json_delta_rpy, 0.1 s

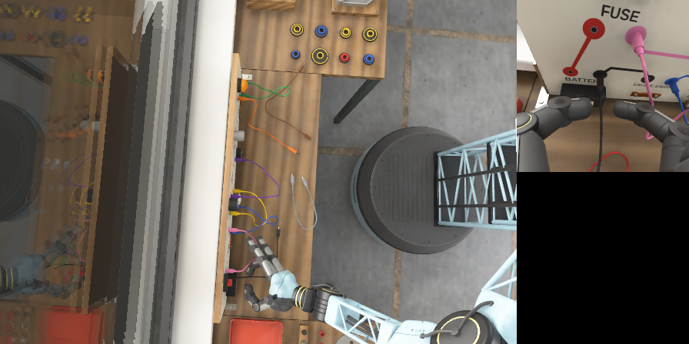R 813 332 109, 82 -15 -55, -9 -99 14, 24, tips 0 -25 158, 30 124 157, 0 22 160, -30 122 159. Base. Camera 793 118 1467, 0 -9 -100, -100 -3 1

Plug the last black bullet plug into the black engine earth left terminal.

{"arm": {"position": {"x": -14.6, "y": 2.8, "z": 9.3}}}
